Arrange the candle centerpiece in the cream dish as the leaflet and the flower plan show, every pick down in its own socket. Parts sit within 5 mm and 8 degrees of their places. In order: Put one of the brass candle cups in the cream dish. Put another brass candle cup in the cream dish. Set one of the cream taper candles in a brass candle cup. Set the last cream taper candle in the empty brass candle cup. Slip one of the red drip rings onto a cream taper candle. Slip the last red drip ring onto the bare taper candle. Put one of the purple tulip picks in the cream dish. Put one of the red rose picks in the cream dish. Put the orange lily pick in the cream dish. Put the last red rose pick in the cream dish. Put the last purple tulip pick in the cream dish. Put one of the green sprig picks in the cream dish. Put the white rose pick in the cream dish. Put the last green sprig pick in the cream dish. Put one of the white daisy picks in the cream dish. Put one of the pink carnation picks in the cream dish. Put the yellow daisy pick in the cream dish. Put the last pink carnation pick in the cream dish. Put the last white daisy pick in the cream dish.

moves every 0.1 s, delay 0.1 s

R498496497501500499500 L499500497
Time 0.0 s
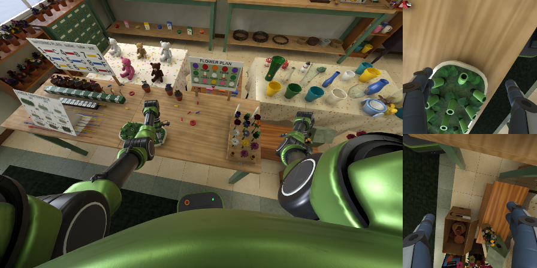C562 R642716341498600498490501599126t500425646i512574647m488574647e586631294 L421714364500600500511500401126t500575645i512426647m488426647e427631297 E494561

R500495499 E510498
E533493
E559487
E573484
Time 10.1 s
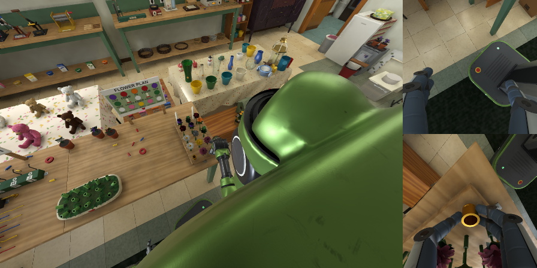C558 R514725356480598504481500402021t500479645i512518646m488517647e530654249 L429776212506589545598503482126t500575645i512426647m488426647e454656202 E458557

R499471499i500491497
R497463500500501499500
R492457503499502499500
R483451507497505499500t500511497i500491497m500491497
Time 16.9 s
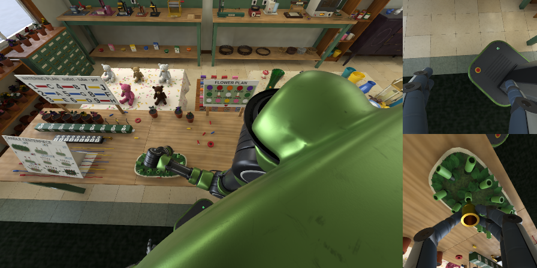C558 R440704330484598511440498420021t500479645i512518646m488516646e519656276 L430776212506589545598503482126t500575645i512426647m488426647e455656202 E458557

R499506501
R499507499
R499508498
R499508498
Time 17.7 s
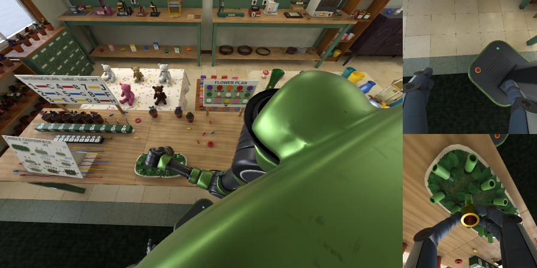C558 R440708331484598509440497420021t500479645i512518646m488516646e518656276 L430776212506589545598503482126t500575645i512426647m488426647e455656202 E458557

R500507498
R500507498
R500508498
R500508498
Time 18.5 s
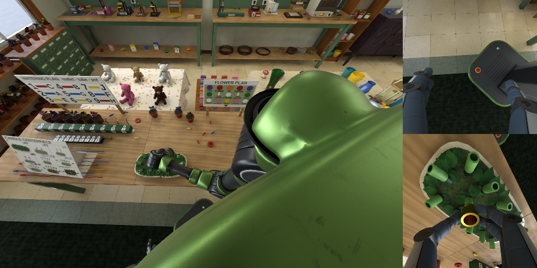C558 R440713331484598509440497420021t500479645i512518646m488516646e518656276 L430776212506589545598503482126t500575645i512426647m488426647e455656202 E458557

hold
Ri500491497m500492497
Rt500511497i500490497m500491497
Rt500513496i500489496m500490497
Rt500511497i500490497m500492498
Rt500504499i500496499m500497499
Rt500499500i500501500m500501500
Rt500498500i500502500m500502500
Rt500497500i500503500m500503500
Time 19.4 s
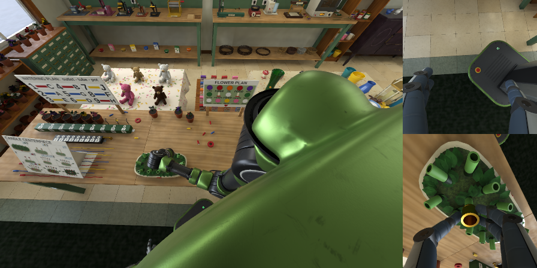C558 R440714331484598509439497420023t500478645i512519646m488517646e518656276 L430776212506589545598503482126t500575645i512426647m488426647e455656202 E458557

Rt500496500i500504500m500504500
Rt500492500i500509500m500511500
Rt500495500
Rm500507500
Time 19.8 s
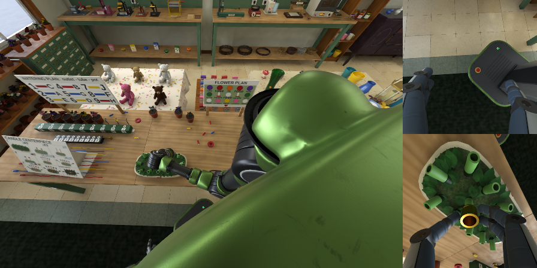C558 R440714331484598509440497420035t500472645i512525646m488524646e518656276 L430776212506589545598503482126t500575645i512426647m488426647e455656202 E458557

hold
R500499498
R501489498500501500500
R503477499499502500500
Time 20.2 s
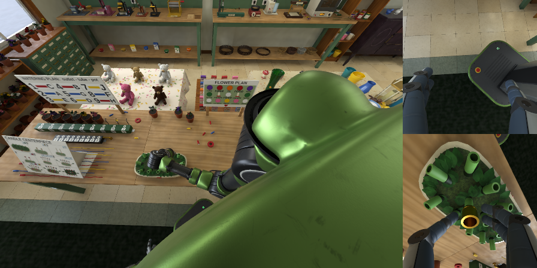C558 R440713331484598509439497421041t500470645i512529646m488529646e518656276 L430776212506589545598503482126t500575645i512426647m488426647e455656202 E458557

R515468501498506500500
R531466503497511499500
R548473504496515499500
R559481505496517499500
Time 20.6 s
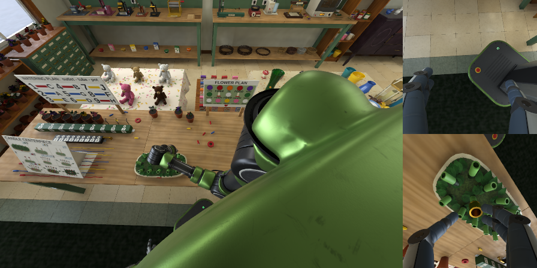C558 R449702332485599508431495428041t500470645i512529646m488529646e523656275 L430776212506589545598503482126t500575645i512426647m488426647e455656202 E458557

R566489506496518499500
R568494507496519499500
R568498507496519499500
R568500507496519498500
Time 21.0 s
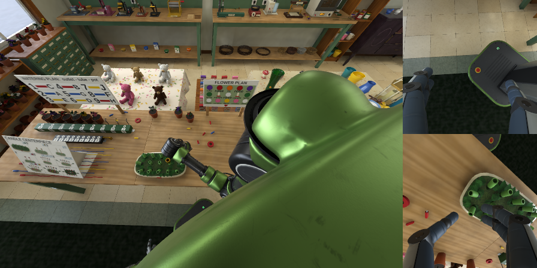C558 R469699334486599506419492442041t500470645i512529646m488529646e531656270 L430776212506589545598503482126t500575645i512426647m488426647e455656202 E458557

R568501507496518497500
R568501507495518497500
R568501507495519496500
R568502506495520496500
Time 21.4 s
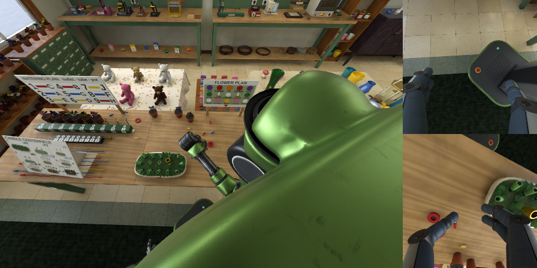C558 R492699337489599503408491462041t500470645i512529646m488529646e537655262 L430776212506589545598503482126t500575645i512426647m488426647e455656202 E458557

R569502505496520496500
R569502503496520496500
R569502500496519496500
R569502498496519496500
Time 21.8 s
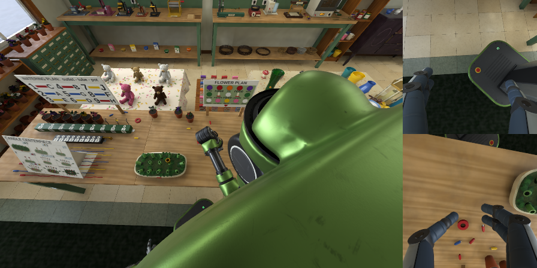C558 R515699339492600499401492485041t500470645i512529646m488529646e535655255 L430776212506589545598503482126t500575645i512426647m488426647e455656202 E458557

R570502495497519497500
R570502492498520497500
R569502488499519496500
R568503484500519496500
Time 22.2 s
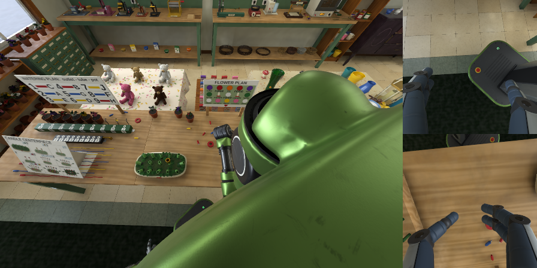C558 R542699337494600497401495511041t500470645i512529646m488529646e528654252 L430776212506589545598503482126t500575645i512426647m488426647e455656202 E458557

R567504480502518496500
R567505476504518495500
R565507472505517494500
R564508470506517494500
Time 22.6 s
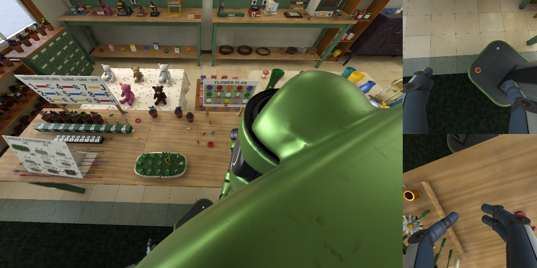C558 R562701332497600500404497529041t500470645i512529646m488529646e522654251 L429776212506589545598503482126t500575645i512426647m488426647e455656202 E458557

R562511467507516493500
R561514465508517493500
R557521465509517493500
R553527467509516493500
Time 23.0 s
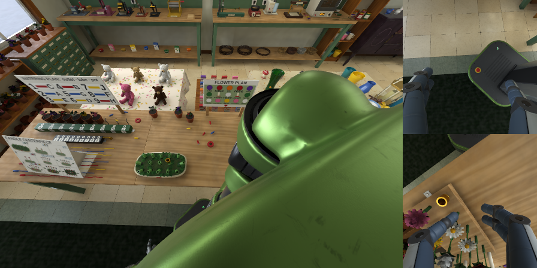C558 R583704321504600508412500547041t500470645i512529646m488529646e514653252 L429776212506589545598503482126t500575645i512426647m488426647e455656202 E458557

R541531474507513494500
R529531482505509496500
R516523490503505497500
hold
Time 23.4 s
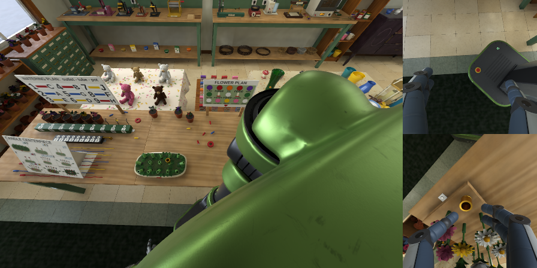C558 R596714313511598515420499559041t500470645i512529646m488529646e509653257 L429776212506589545598503482126t500575645i512426647m488426647e455656202 E458557

R502505497
hold
hold
hold
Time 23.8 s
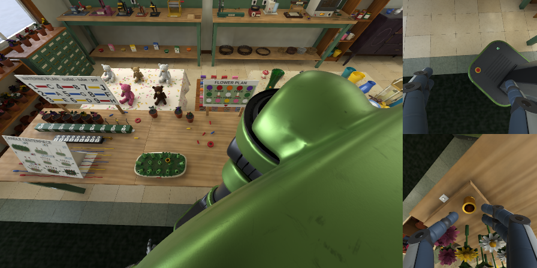C558 R597716313512598516420500560041t500470645i512529646m488529646e509653257 L429776212506589545598503482126t500575645i512426647m488426647e455656202 E458557

R501501498
R501502498
R502509498
R503517498500501501500
R503523498
R502524498
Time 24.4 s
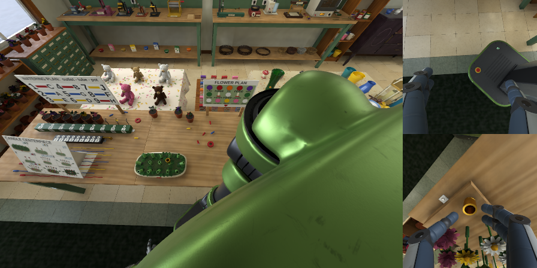C558 R597718313512598516420500561041t500470645i512529646m488529646e510654258 L429776212506589545598503482126t500575645i512426647m488426647e455656202 E458557

R501518498
hold
hold
R500501498
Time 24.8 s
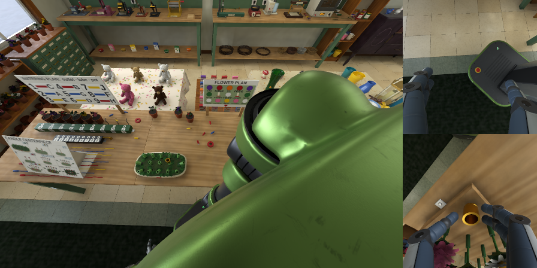C558 R598725313511598515421500561041t500470645i512529646m488529646e511654259 L429776212506589545598503482126t500575645i512426647m488426647e454656202 E458557

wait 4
R501501498
hold
hold
hold
Rt500504500i500496500m500495500
hold
Rt500504500i500496500
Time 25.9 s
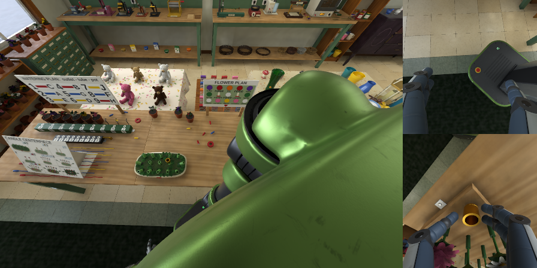C558 R598725313512598515421500561040t500471645i512528646m488528646e511654259 L429776212506589545598503482126t500575645i512426647m488426647e455656202 E458557

Rt500504500i500496500m500495500
Rt500504500i500496500m500495500
Rt500504500i500496500
Rt500504500i500496500m500495500
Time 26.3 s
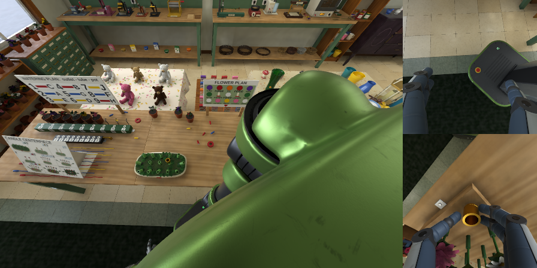C558 R598725313512598515421500561029t500476645i512523646m488522646e511654259 L429776212506589545598503482126t500575645i512426647m488426647e455656202 E458557

Rt500504500i500496500m500495500
Rt500499500i500501500m500495500
Rt500504499i500497499m500497499
Rt500510496i500493497m500494497
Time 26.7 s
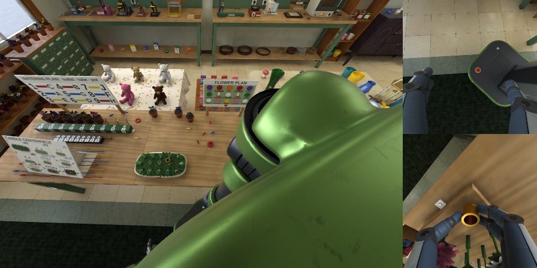C558 R598725313512598515421500561024t500478645i512521647m488518647e511654259 L429776212506589545598503482126t500575645i512426647m488426647e455656202 E458557

Rt500512496i500492498m500493497
R501495498t500510496
R501484498t500509497
R500473499i500492498m500492497
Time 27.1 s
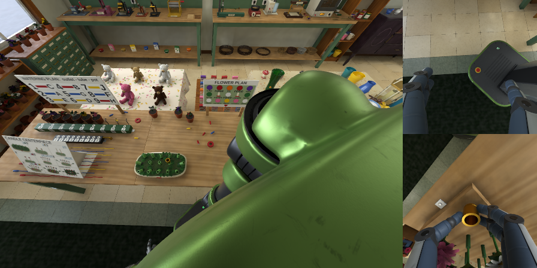C558 R598724313512598515421500561021t500481644i512520646m488518646e511654259 L429776212506589545598503482126t500575645i512426647m488426647e455656202 E458557

R498466500500499500500t500509497
R490464505499497501500i500491497m500491497
R477464513496494502500t500510497
R464467521494490503500t500512496i500489497m500490497
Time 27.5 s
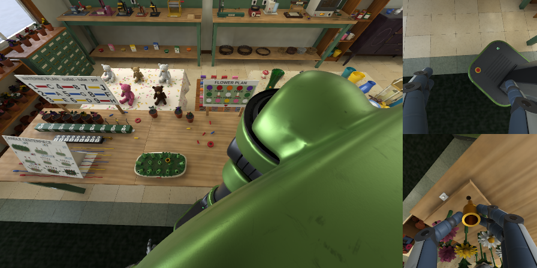C558 R595711315511598514419500559021t500481644i512520646m488518646e510654257 L429776212506589545598503482126t500575645i512426647m488426647e454656202 E458557

R453473527493488503500t500513495m500489496
R447479530493486504500
R443485531494486505500
R441489530495486506500i500489496
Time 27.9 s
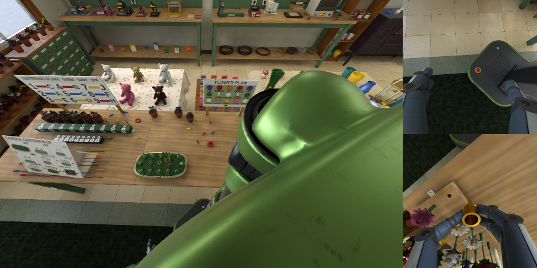C558 R580703324506599508412502548020t500481644i512520646m488518646e514653253 L429776212506589545598503482126t500575645i512426647m488426647e455656202 E458557

R439492529495486506500
R437493526496485505500
R436495523498484505500
R434495520500484504500
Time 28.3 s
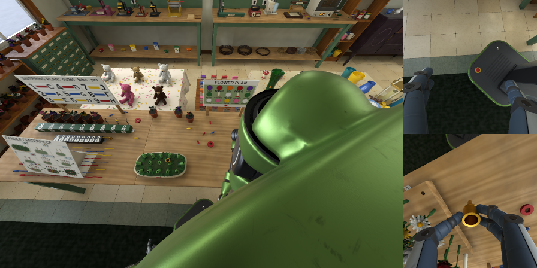C558 R560700334500600502405500532020t500481644i512520646m488518646e522654251 L429776212506589545598503482126t500575645i512426647m488426647e455656202 E458557

R433496518501484504500
R433496515502484504500
R432497512504483504500
R432497509505483504500
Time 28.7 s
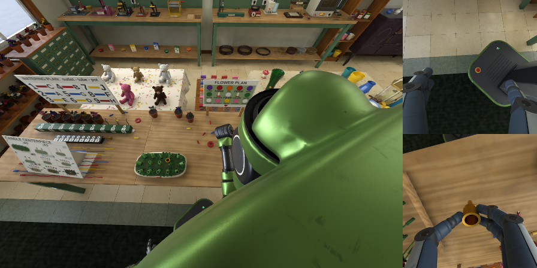C558 R537698341497600503401496514020t500481644i512520646m488518646e529654253 L430776212506589545598503482126t500575645i512426647m488426647e455656202 E458557

R431497506506483504500
R431497504507483505500
R430497502507483505500
R430497501507483504500
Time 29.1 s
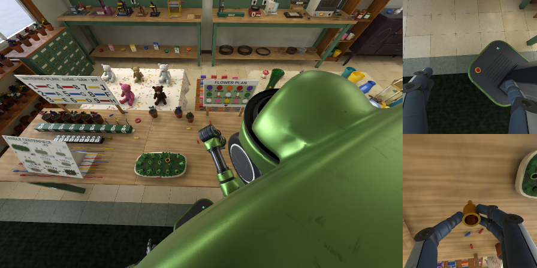C558 R514697343492599509401492493020t500481644i512520646m488518646e534655255 L430776212506589545598503482126t500575645i512426647m488426647e455656202 E458557

R430497500507483504500
R430496499507483503500
R430496499506483503500
R430495498505484502500
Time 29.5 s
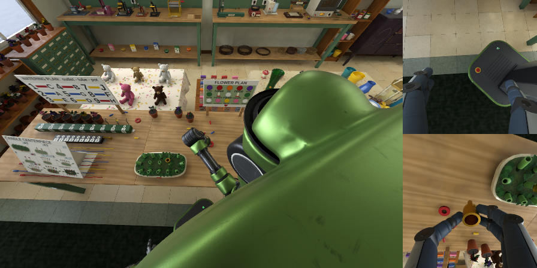C558 R490695344487598515404491473020t500481644i512520646m488518646e536656262 L430776212506589545598503482126t500575645i512426647m488426647e455656202 E458557

R430495497505484502500
R429495496505485501500
R430495494504485500500
R430495492504485499500
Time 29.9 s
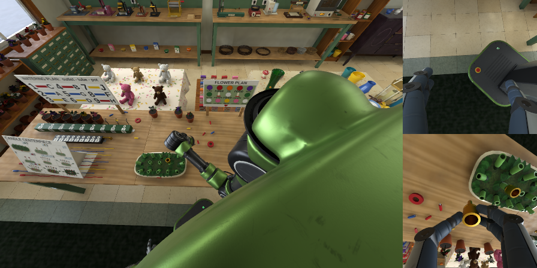C558 R467694344483597518411492455020t500481644i512520646m488518646e529656271 L430776212506589545598503482126t500575645i512426647m488426647e455656202 E458557

R431495490503486499500
R431496487502486499500t500512496i500488496
R432497486501486498500
R433500484500486497500
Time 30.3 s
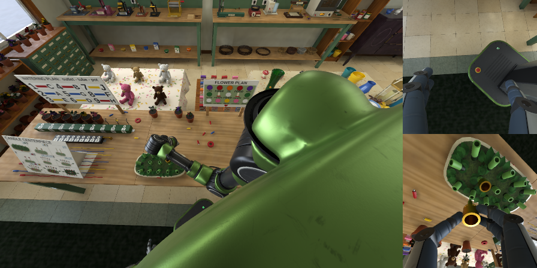C558 R443692341482597518419496441020t500481644i512520646m488518646e516656278 L430776212506589545598503482126t500575645i512426647m488426647e455656202 E458557

R433502482500486497500
R435508481499486497500
R438515480499486497500
R447522482499487497500
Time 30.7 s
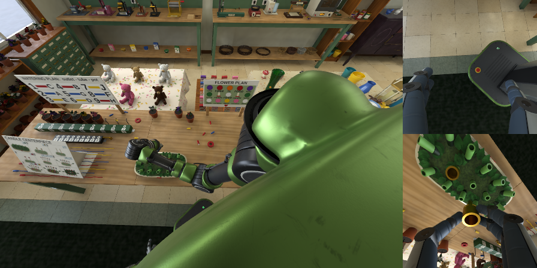C558 R420694336484598515430499428020t500481644i512519646m488518646e500652282 L430776212506589545598503482126t500575645i512426647m488426647e455656202 E458557

R462526486499490498500
R478524491499493499500
R490516495
hold
